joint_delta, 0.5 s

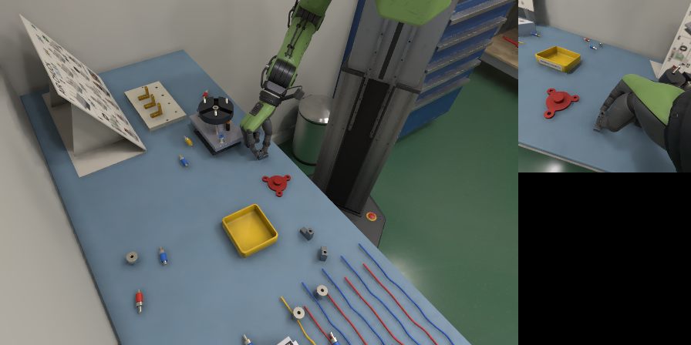R joints -29 18 118 -49 55, 354 -235 32, 19 27 -94, 84 -55 1, 4, tips 15 32 124, 17 57 125, 6 44 70, -10 40 62. Torso joints 851. Base. Camera 1006 31 758, -60 -24 -76, -43 90 6

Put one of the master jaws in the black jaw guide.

R501498493507498496t501508497i501492497m500500496r500501496 T516
